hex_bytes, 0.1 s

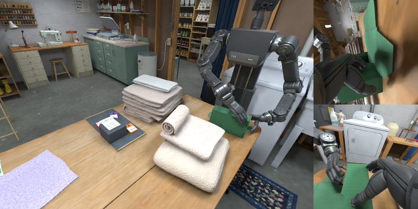R 510 511 762, 40 87 28, 51 4 -86, 81, tips 14 -9 103, 18 88 104, 4 89 106, -11 90 102, -23 87 86. L 606 611 782, -68 56 -48, 65 15 -75, 55, tips 12 -6 105, 18 -73 105, 3 -73 106, -11 -75 102, -23 -73 92. Base. Camera 654, 2 51 86, 100 -3 0

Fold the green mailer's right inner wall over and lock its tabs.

80080080080080080023B800800800800800800800800800800800800800800800800800800800800800519800800800800800800800800800800800800800800800800800800
